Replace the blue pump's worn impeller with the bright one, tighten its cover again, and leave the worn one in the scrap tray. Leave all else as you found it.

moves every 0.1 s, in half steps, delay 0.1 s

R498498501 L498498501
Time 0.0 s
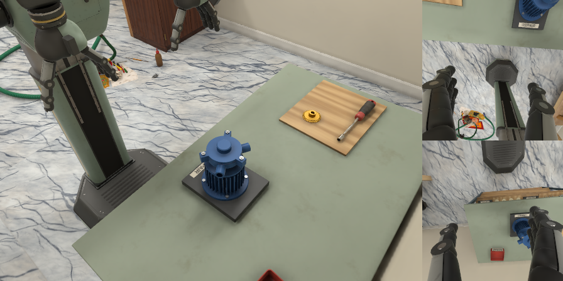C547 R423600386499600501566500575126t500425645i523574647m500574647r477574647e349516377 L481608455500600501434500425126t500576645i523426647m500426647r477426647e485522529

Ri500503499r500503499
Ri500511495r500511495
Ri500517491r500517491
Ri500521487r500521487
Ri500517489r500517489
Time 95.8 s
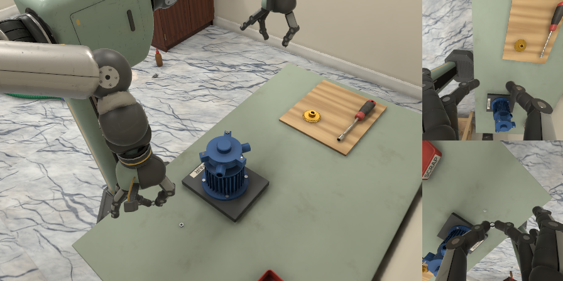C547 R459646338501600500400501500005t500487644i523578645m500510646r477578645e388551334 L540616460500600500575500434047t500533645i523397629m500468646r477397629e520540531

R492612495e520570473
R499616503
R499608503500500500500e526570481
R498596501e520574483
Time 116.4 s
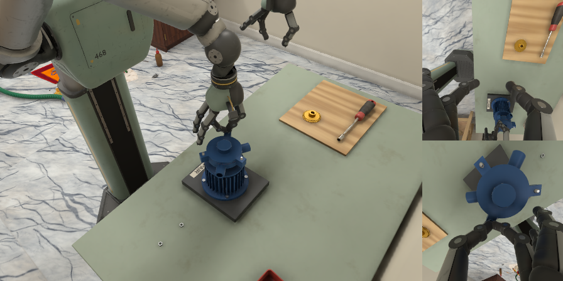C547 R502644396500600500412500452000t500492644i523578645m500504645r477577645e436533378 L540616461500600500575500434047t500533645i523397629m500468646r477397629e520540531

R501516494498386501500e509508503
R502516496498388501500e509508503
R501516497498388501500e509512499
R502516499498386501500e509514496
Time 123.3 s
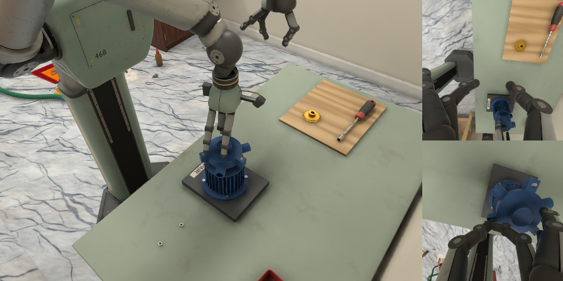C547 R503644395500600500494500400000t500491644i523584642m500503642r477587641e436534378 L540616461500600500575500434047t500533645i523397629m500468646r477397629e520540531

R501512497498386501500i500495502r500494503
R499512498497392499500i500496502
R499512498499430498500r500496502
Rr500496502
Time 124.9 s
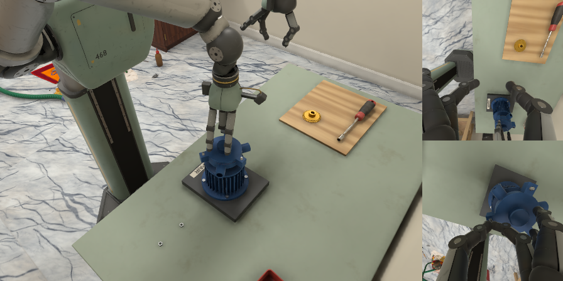C547 R502642395500600500442500418000t500491644i523578645m500504644r477577645e436537372 L540616460500600500575500434047t500533645i523397629m500468646r477397629e520540531

R495500503500608500500t500501499i500494502m500501500r500495502e507524481
R495500503502610499500t500500499i500502499m500502501r500503499
R495500503502610499500i500509496r500509496
R497500502500612500500i500512494r500512494
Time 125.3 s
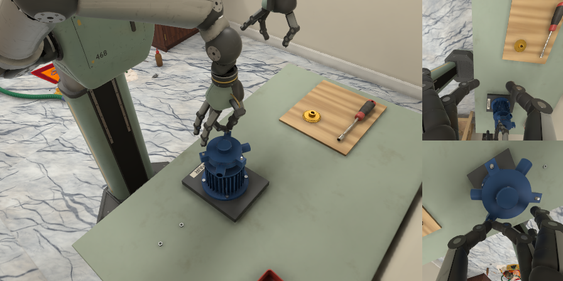C547 R502642395500600500403500477000t500490644i523578645m500506645r477579645e437543367 L540616461500600500575500434047t500533645i523397629m500468646r477397629e520540531

R498500504500612500500t500503499i500511494m500497499r500511494e511524488
R498500504500612500500t500508497i500506497m500490495r500506497
R498498504500610500500t500511495i500499501m500485492r500499501
R498500504500610500500t500508497i500494503m500490495r500493504e509524492
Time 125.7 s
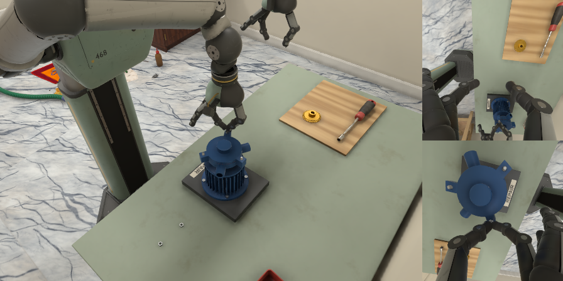C547 R502642396500600500424500565000t500492643i523586641m500505644r477587641e438548364 L540616461500600500575500434047t500533645i523397629m500468646r477397629e520540531

R498500501502610499500t500501500i500493504m500500501e506508501
R500498500502610499500t500499501i500496502m500501501r500496502e503496508
R499498503500610500500t500499500i500502499r500502499e506502506
R499498503500612500500i500506497r500506497e506502506
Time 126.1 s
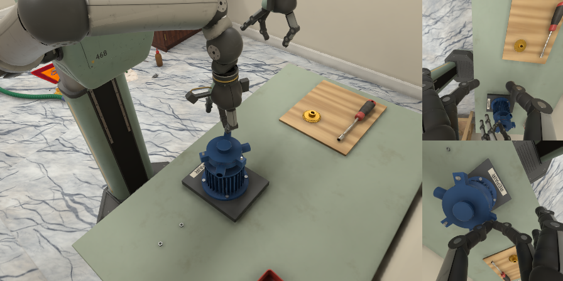C547 R503642396500600500496500600000t500490644i523583643m500506645r477583643e439549364 L540616460500600500575500434047t500533645i523397629m500468646r477397629e520540531

R500500500502610499500t500502499i500508496m500496498r500507496e504504502
R501500497502612499500t500508497i500504498m500489495r500504497e504502502
R500500496500610500500t500511495i500498501m500485492r500499500e506506501
R499498498500610500500t500508497i500494504m500490495r500493504e504504502
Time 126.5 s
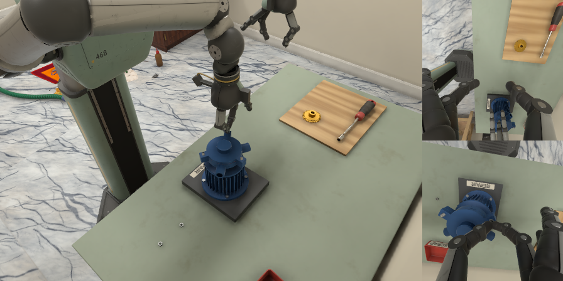C547 R503643396500600500564500577000t500492644i523587640m500505645r477587640e440549364 L540616460500600500575500434047t500533645i523397629m500468646r477397629e520540531

R499498498502612499500t500500499i500493504m500500499e503504501
R498498497502612499500t500499500i500496502m500502500e499496503
R498500497500612500500t500499500i500502498m500501500r500502499
R496500498500610500500i500506496r500506497e506520491
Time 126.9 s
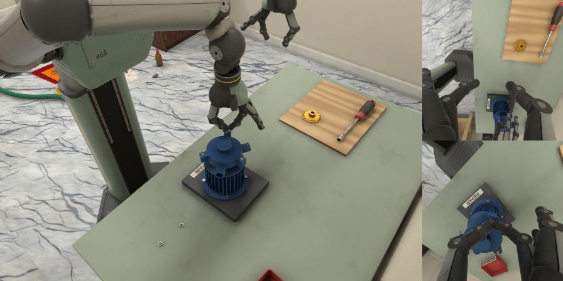C547 R504642395500600500600500504000t500491644i523582643m500507645r477582644e440550364 L540616461500600500575500434047t500533645i523397629m500468646r477397629e520540531

R496502498502602499500t500504498i500507496m500493497r500507496
R496510498499566498500t500509496i500502499m500486493r500502498
R494520499500516500500t500510496i500496502m500485493r500498501
R497516502500456500500t500503499i500493504m500495498r500493504e504498507
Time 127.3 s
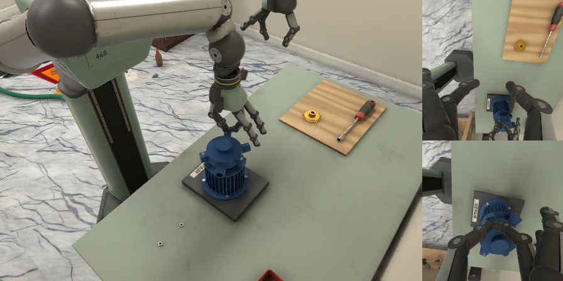C547 R504644395500600500591500458000t500492642i523586641m500505644r477586641e440554362 L540616460500600500575500434047t500533645i523397629m500468646r477397629e520540531

R498514501500412500500t500506498i500493504m500490495r500493504e503484515
R498514501498392501500t500508497i500494503m500486493e501482516
R497514502498386501500e501484516
R497514502500384500500r500498501e500490512
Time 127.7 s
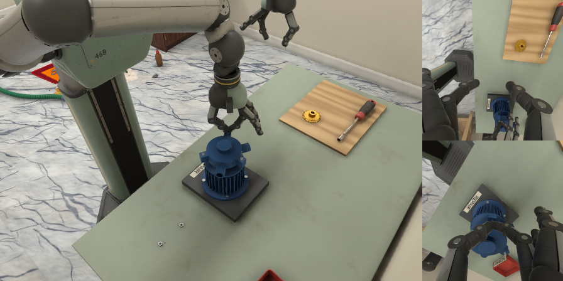C547 R504644396500600500596500528000t500493642i523579645m500505644r477580645e440549365 L540616461500600500575500434047t500533645i523397629m500468646r477397629e520540531

R497514502500386500500t500508497m500485493
R496514500500386500500t500509497
R494514502498386501500
R494514502498386501500e500478522
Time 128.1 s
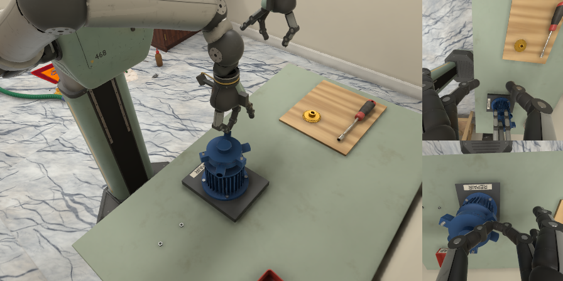C547 R503644396500600499534501594000t500493642i523578645m500505644r477579645e439544368 L540616461500600500575500434047t500533645i523397629m500468646r477397629e520540531

R494514502500386500500e498476523
R493514500501386502500e498478523
R493514500501386502500e499482524
R493514500498386501500
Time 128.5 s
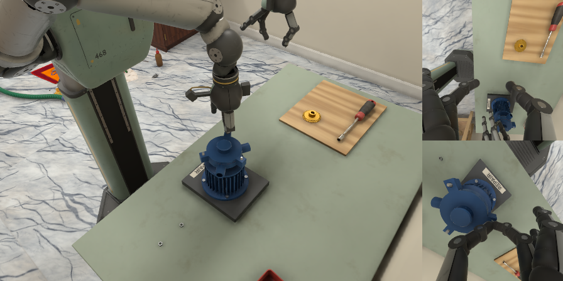C547 R503644396500600500454500589000t500493642i523578645m500506644r477578645e437538373 L540616461500600500575500434047t500533645i523397629m500468646r477397629e520540531

R493514500498384501500
R493514497499384503500
R493514497499386503500
R493514497501386502500e504498509
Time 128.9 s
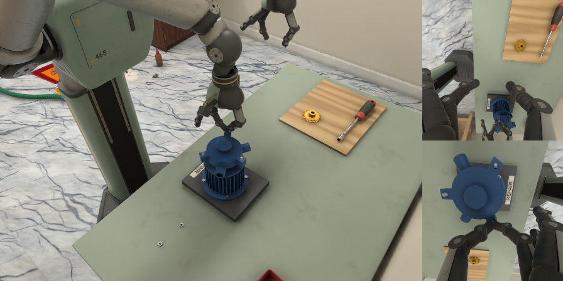C547 R502644396500600499406501535000t500493642i523578645m500506644r477578645e436533379 L540616461500600500575500434047t500533645i523397629m500468646r477397629e520540531

R493514497499386503500e505506497
R495514496499386503500e507512493
R495514496499386503500e507508500
R495514496498388501500e507506503
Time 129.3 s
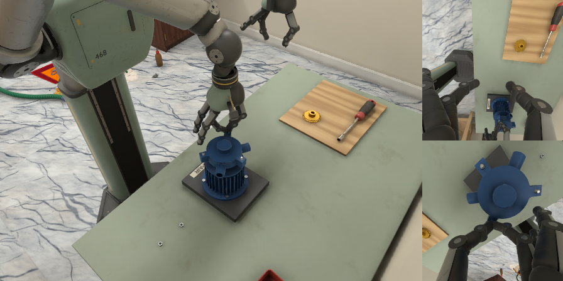C547 R502644395500600500416500446000t500493642i523578645m500506644r477578645e436533379 L540616461500600500575500434047t500533645i523397629m500468646r477397629e520540531

R497514495498386501500e509508499
R497514495499386503500e509510499
R497514495499386503500e511512498
R498514497498386501500e511512498
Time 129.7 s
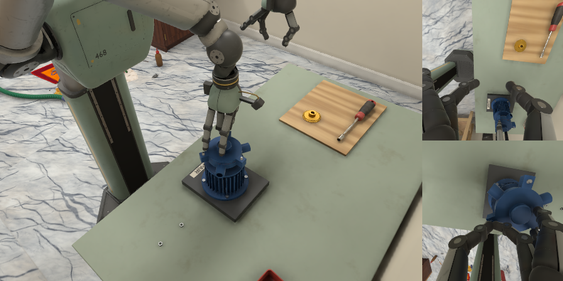C547 R503644395500600500473500404000t500493642i523578645m500506644r477578645e436533378 L540616461500600500575500434047t500533645i523397629m500468646r477397629e520540531

R498514497498386501500e509506503
R498514497498388501500e509498521
R499514498498394501500e508492531
R498514497497432499500e507496522
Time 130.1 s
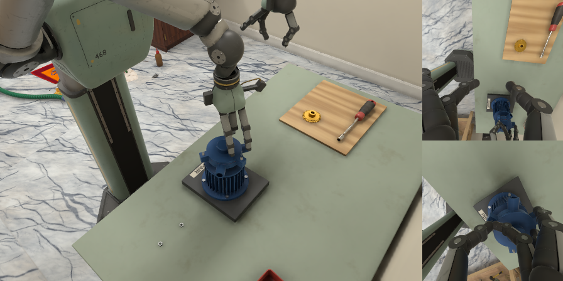C547 R503644395500600500557500418000t500493642i523578645m500506644r477578645e436531382 L540616461500600500575500434047t500533645i523397629m500468646r477397629e520540531

R498514497498474501500
R497514495498494501500
hold
R496512498
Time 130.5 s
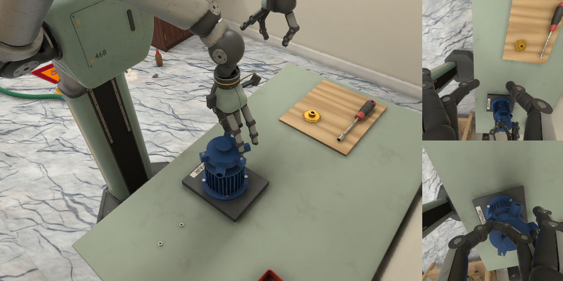C547 R503644395500600500561500421000t500493642i523578645m500506644r477578645e436531383 L540616461500600500575500434047t500533645i523397629m500468646r477397629e520540531

R494500499
R494488502500506500500
R492486503500544500500
R494490502499586498500
R496496500501606497500
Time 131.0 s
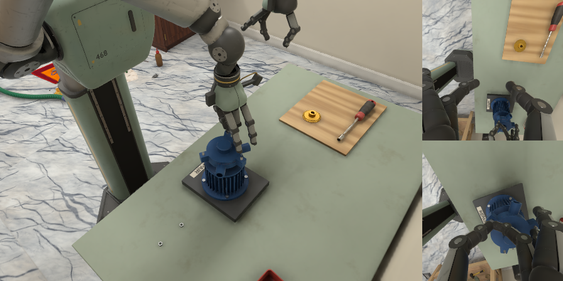C547 R503642395500600500541500409000t500493643i523578645m500505644r477578645e435531380 L541616460500600500575500434047t500533645i523397629m500468646r477397629e520540531

R496498500502610499500
R497500499502610499500
R498500501500612500500
R498500501500612500500
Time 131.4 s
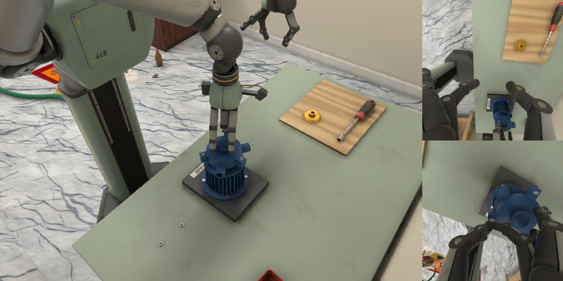C547 R503642395500600500461500408000t500493643i523578645m500505644r477578645e436537373 L540616460500600500575500434047t500533645i523397629m500468646r477397629e520540531

R498500501502610499500t500504499i500494503m500493498r500496502
R497500499502610499500t500499500i500498501m500500501r500499500e509526480
R496500500500612500500t500499500i500505498r500504497
R496500500500610500500i500511495m500499499r500509495
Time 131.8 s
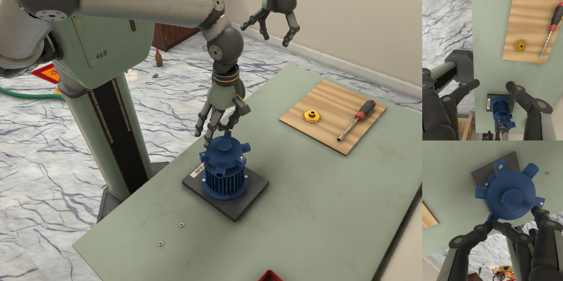C547 R503642395500600500405500467000t500492644i523575646m500506646r477576646e437542368 L540616460500600500575500434047t500533645i523397629m500468646r477397629e520540531

R497500499502610499500i500511494r500510495
R497500499502610499500t500505498i500508495m500492496r500509496
R497500499500610500500t500510496i500502498m500485493r500502499e510524489
R497498499500610500500t500508497i500494503m500488495r500495503e506510498
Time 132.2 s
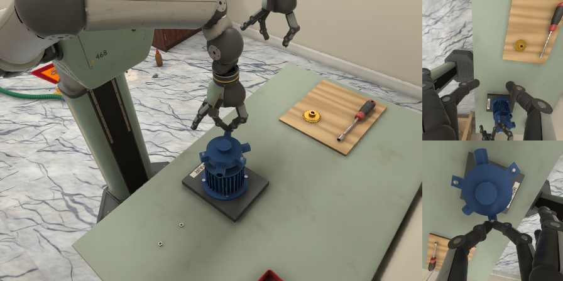C547 R503642395500600500412500548000t500491644i523587640m500505645r477588640e439548364 L540616460500600500575500434047t500533645i523397629m500468646r477397629e520540531

R496498500500610500500t500501500m500499500r500493504e503506501
R496500500500612500500t500499500i500496502m500501500r500497502e501502502
R497500499502612499500i500503499r500502499e503504501
R497498499502610499500i500506497m500499499r500505497e503502501
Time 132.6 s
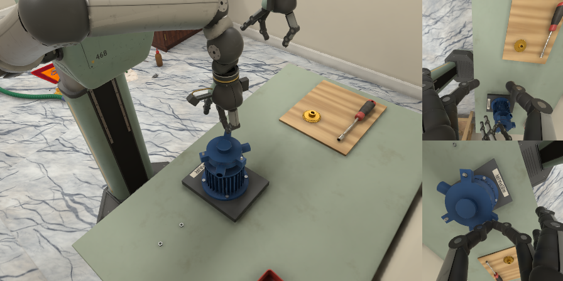C547 R503642395500600500477500597000t500491644i523581643m500507646r477583643e439549364 L540616461500600500575500434047t500533645i523397629m500468646r477397629e520540531

R496498500502610499500t500503499i500507496m500496498r500506496e503504501
R496498500500612500500t500508497i500503498m500489495r500503498e502498503
R496500500500610500500t500511495i500498501m500484492r500499501e503504501
R497498499502610499500t500504498i500493504m500493497r500493504e501500502
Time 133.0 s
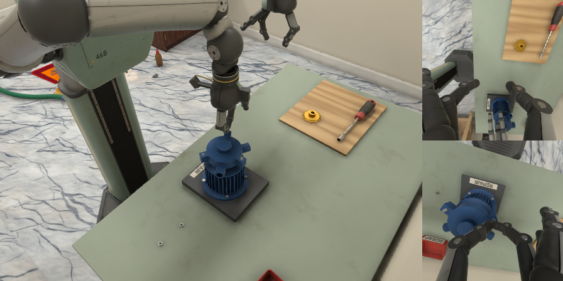C547 R503642395500600499564501577000t500492643i523588640m500505645r477588640e439549364 L540616460500600500575500434047t500533645i523397629m500468646r477397629e520540531

R497500499502610499500t500499500m500500501r500494503e502504499
R497498499502610499500i500498501r500500499e502498503
R496500500500612500500i500504498m500500499r500504498
R496498500500612500500i500506497m500499499r500506497e507518493
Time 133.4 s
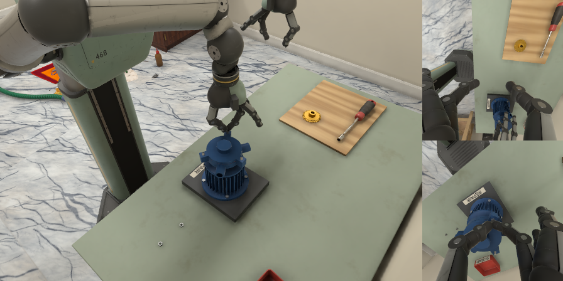C547 R503642395500600500600500505000t500491644i523583642m500506646r477585642e439549363 L540616460500600500575500434047t500533645i523397629m500468646r477397629e520540531

R497502502502604499500t500505498i500506496m500493496r500505497
R497512499502566499500t500510496i500501499m500486493r500499500
R497522499500516500500t500510495i500496502m500485492r500497502
R496516500498456501500t500504498i500493504m500495498r500493504
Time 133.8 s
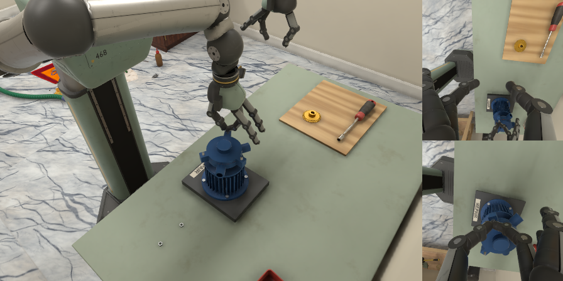C547 R503643395500600500590500456000t500492643i523587640m500504643r477587640e440553361 L540616460500600500575500434047t500533645i523397629m500468646r477397629e520540531

R494514502498410501500t500507497i500493504m500491497r500493504e500484514
R494514499500390500500t500510496i500493503m500487495r500495502e498478516
R494514499498386501500r500497501e498480516
R494514499498384501500r500497501e501488513
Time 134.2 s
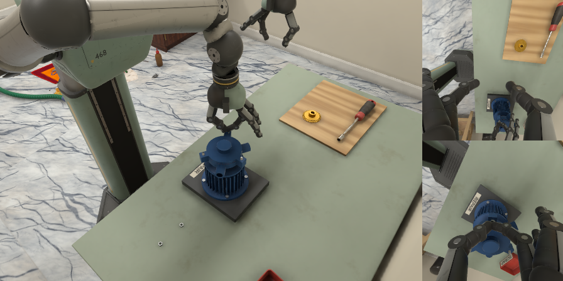C547 R503644395501600500598499518000t500492643i523579644m500504642r477580644e439548364 L540616461500600500575500434047t500533645i523397629m500468646r477397629e520540531

R494514499499386503500e503492512
R494514499499384503500t500511496m500487495e503488515
R494514499498386501500e501482521
R494514499498386501500e501480523
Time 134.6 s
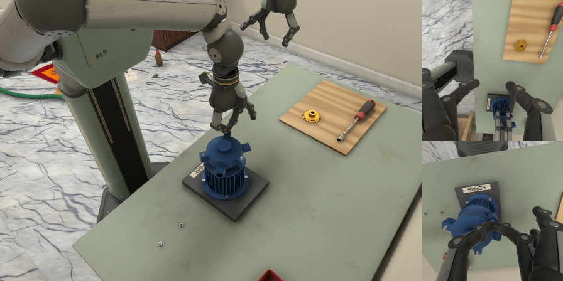C547 R503644396500600500553500585000t500492643i523577645m500504642r477578645e438544367 L540616461500600500575500434047t500533645i523397629m500468646r477397629e520540531

R494514499498384501500e502480525
R496514498498386501500e502482525
R496514498498386501500e502482525
R496514498498388501500e503482527
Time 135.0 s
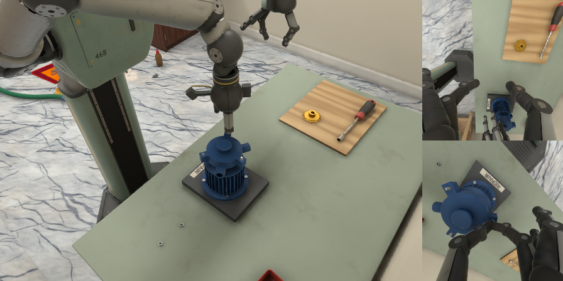C547 R503644396501600500473500596000t500492644i523577645m500504643r477578645e437538373 L540616461500600500575500434047t500533645i523397629m500468646r477397629e520540531

R496514498498386501500e502482529
R496512498498384501500e503484531
R496512498498386501500e504492521
R494514499498386501500e506500510
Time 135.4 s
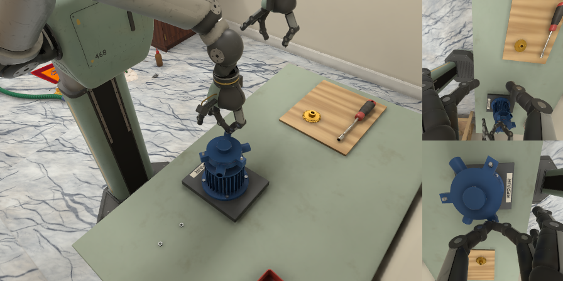C547 R503644396501600500411501545000t500492644i523577645m500504643r477578645e436533378 L540616461500600500575500434047t500533645i523397629m500468646r477397629e520540531

R494512499498386501500e507506503
R494512499499386503500e508510497
R496512498499388503500e507506503
R496512498498386501500e505504504
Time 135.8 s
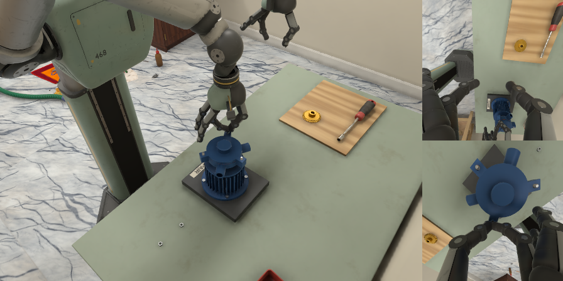C547 R503644396500600500407500464000t500492644i523577645m500504642r477578645e436533379 L540616461500600500575500434047t500533645i523397629m500468646r477397629e520540531

R494512499498386501500e506508498
R496512498498386501500e506506498
R496512498498388501500e506508498
R496512498498388501500i500499501e506504501
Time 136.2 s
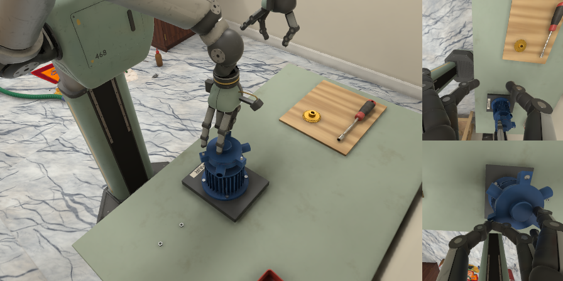C547 R503644396500600500473500404000t500492644i523578644m500504642r477578645e436533379 L540616461500600500575500434047t500533645i523397629m500468646r477397629e520540531

R494512499498386501500e505504504
R496512498498386501500e504496514
R496512498500392500500
R494512499500432500500
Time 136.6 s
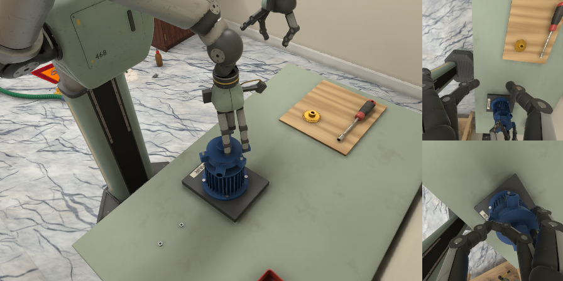C547 R503644396500600500552500415000t500492644i523578645m500503642r477578645e436531382 L540616461500600500575500434047t500533645i523397629m500468646r477397629e520540531

R494512499500474500500
hold
hold
R496500498
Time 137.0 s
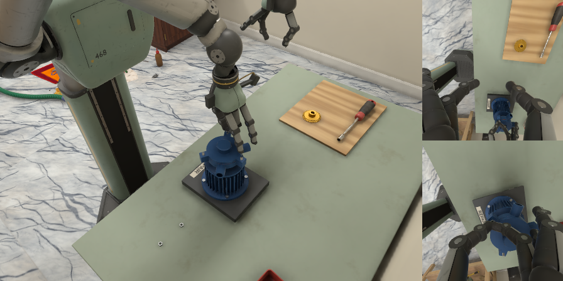C547 R503644396501600500561500421000t500492644i523578645m500503642r477578645e435531382 L540616461500600500575500434047t500533645i523397629m500468646r477397629e520540531

R498490497499506503500t500506497i500507497m500493498r500506497
R498488497501540502500t500498499i500514492m500503501r500516491
R497488499500576500500t500492501i500519488m500509503r500518489
R496494500499594498500t500492501i500517488m500510502r500517489
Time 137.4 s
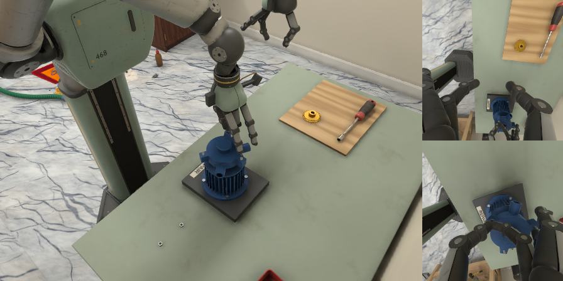C547 R503642395500600500543500410000t500490644i523586641m500506644r477588640e435531380 L541616460500600500575500434047t500533645i523397629m500468646r477397629e520540531

R494498502500596500500i500512491m500508502r500511492
R496500500502598499500i500507494r500507494
R497500499502598499500i500504497
R496502500500596500500
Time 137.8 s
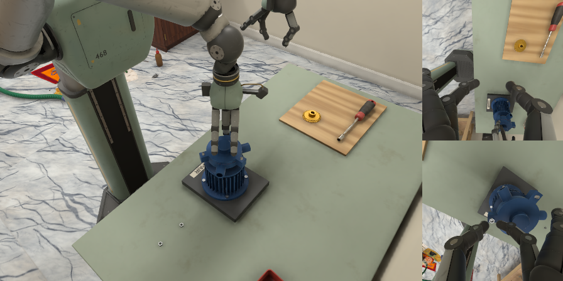C547 R503642395500600500472500404013t500484645i523601630m500515647r477601630e436536374 L540616460500600500575500434047t500533645i523397629m500468646r477397629e520540531

R496500500500596500500e508522483
R496500500500598500500r500502498
R496500500500598500500
R496500500502598499500
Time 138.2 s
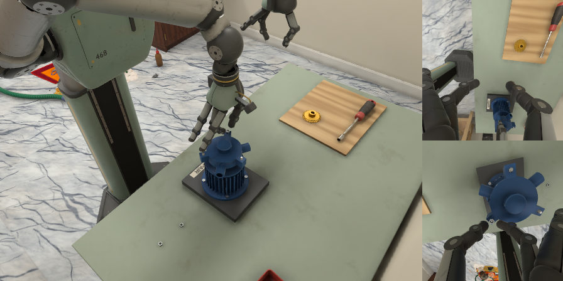C547 R503642395500600500415500447014t500483645i523603629m500515647r477599633e437541369 L540616461500600500575500434047t500533645i523397629m500468646r477397629e520540531

R497502499502590499500r500503498
R497506499500558500500
R498508501r500504496
R497510502
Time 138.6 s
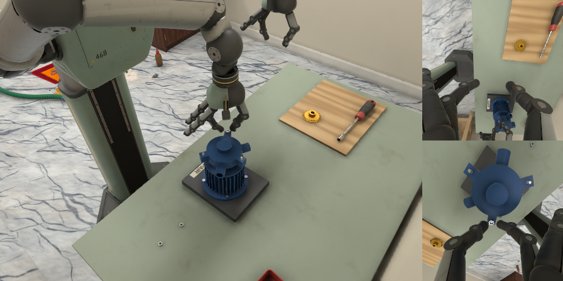C547 R503643395500600500400500498014t500483645i523603629m500515647r477600631e438545366 L540616460500600500575500434047t500533645i523397629m500468646r477397629e520540531

R496512500
R497510499
R497506499
R497504499
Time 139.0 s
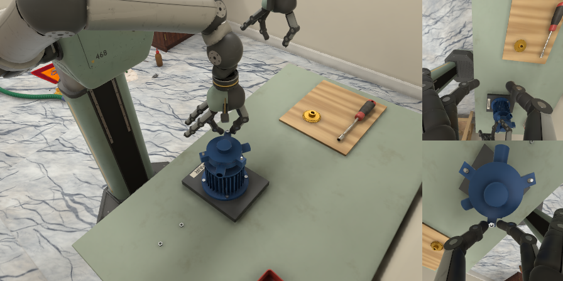C547 R503646395500600500400500497014t500483645i523603629m500515647r477602629e439546366 L540616460500600500575500434047t500533645i523397629m500468646r477397629e520540531

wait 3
Rm500496500
Rm500495500
Rm500495500
Rt500503499m500497498
Rt500506498i500498502m500493496r500497503
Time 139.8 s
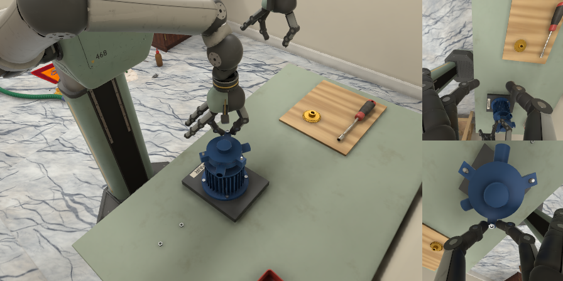C547 R502646395500600500400500497012t500483645i523603629m500513647r477602629e439546366 L540616460500600500575500434047t500533645i523397629m500468646r477397629e520540531

Ri500496504r500495504
Rt500506498i500494505m500494498r500494505
Ri500495504m500493498r500494505
Ri500495504m500492497r500494505
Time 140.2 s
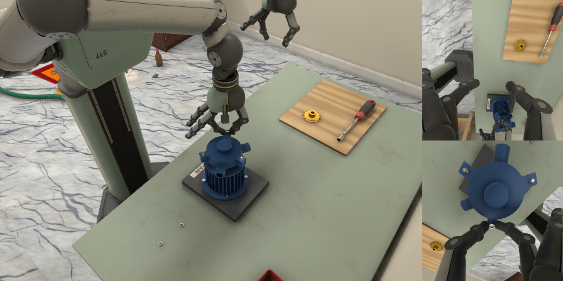C547 R503646395500600500400500497007t500486644i523598633m500511645r477597633e439546366 L540616460500600500575500434047t500533645i523397629m500468646r477397629e520540531

Rt500506498i500494505m500491497r500493505
Rt500507498i500493505m500490496r500493504
R497496499i500494504m500490496r500493504e502494506
R497490499r500493504
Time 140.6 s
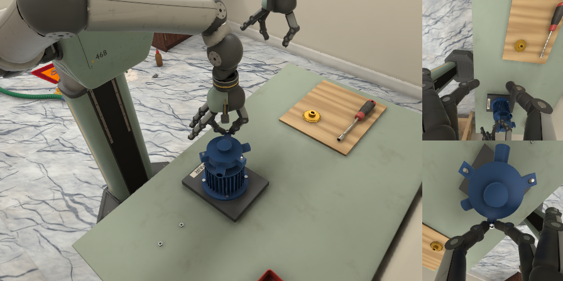C547 R503646395500600500400500497006t500486644i523591638m500510645r477589639e439546366 L540616460500600500575500434047t500533645i523397629m500468646r477397629e520540531

R496486500i500495503m500489495r500493504
R496482500i500495503m500488495r500493504
R497482499t500507497i500495503r500494503
R497482499
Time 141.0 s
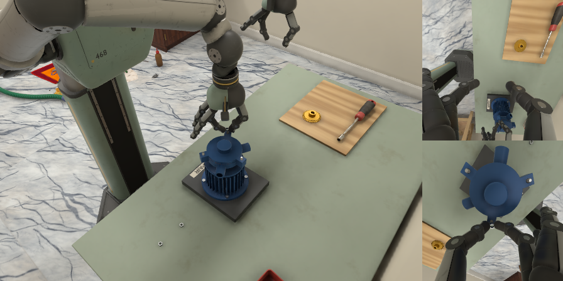C547 R502643395500600500400500497005t500486644i523586642m500509645r477582643e438544367 L540616460500600500575500434047t500533645i523397629m500468646r477397629e520540531

R497488499
hold
hold
hold
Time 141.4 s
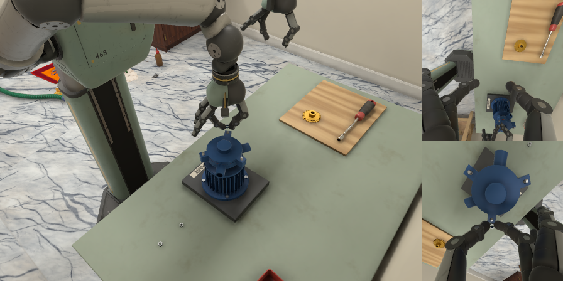C547 R503641395500600500400500497005t500487644i523584643m500510645r477579645e437543367 L540616460500600500575500434047t500533645i523397629m500468646r477397629e520540531

R488486489
R475478473500502500500
R455482445
R439492423500502500500
